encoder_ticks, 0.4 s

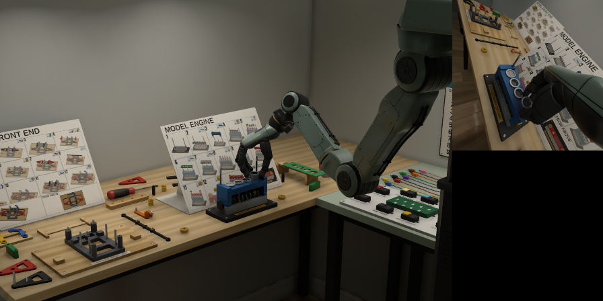R joints 9 26 98 28 -96 -39, 674 19 942, 0 1 -100, 76 64 1, 29, tips 18 31 149, 28 80 150, 5 79 150, -16 74 145. Torso joints 645. Base. Camera -873 1419 1648, 74 -61 -29, -64 -77 0
2147,2345,3162,2364,951,1608,29,18,31,149,28,80,150,5,79,150,-16,74,145,645,0,0,2048

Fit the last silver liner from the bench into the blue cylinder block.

2147,2345,3162,2364,951,1608,40,19,25,149,27,85,149,5,84,149,-16,85,145,645,0,0,2048
